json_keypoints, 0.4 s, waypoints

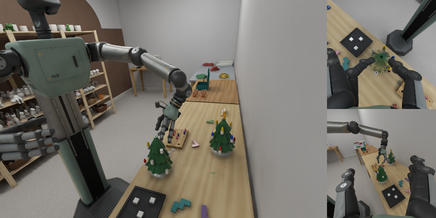R 534 -282 492, 22 97 -11, 97 -23 -3, 126, tips 0 -75 145, 23 74 147, 0 74 147, -23 74 147. L 598 127 265, -39 -48 -79, -77 64 0, 31, tips 0 25 145, 23 -102 130, 0 -24 147, -23 -98 133. Base. Camera 1010 -387 688, -53 73 -42, 83 55 -9
{"right": {"points": [507.3, -398.5, 505.3, 462.8, -265.7, 494.2, 605.0, -298.8, 489.6], "thumb": [0.0, -75.3, 145.1], "index": [23.0, 73.6, 146.7], "middle": [0.0, 73.6, 146.7], "ring": [-23.0, 73.6, 146.7]}, "left": {"points": [644.6, 184.2, 360.0, 578.0, 143.4, 265.4, 617.1, 110.8, 265.6], "thumb": [0.0, 25.0, 145.0], "index": [23.0, -101.6, 130.2], "middle": [0.0, -23.6, 146.7], "ring": [-23.0, -98.0, 133.2]}, "base": [0.0, 0.0, 0.000]}

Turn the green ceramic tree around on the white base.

{"right": {"points": [507.1, -397.3, 505.6, 462.7, -264.5, 494.2, 604.9, -297.6, 489.9]}, "left": {"points": [637.7, 169.0, 347.6, 568.1, 131.7, 253.8, 605.4, 97.0, 253.7], "thumb": [0.0, 24.7, 144.9], "index": [23.0, -102.8, 129.3], "middle": [0.0, -23.7, 146.7], "ring": [-23.0, -102.0, 129.2]}, "base": [-0.3, 0.2, 0.000]}
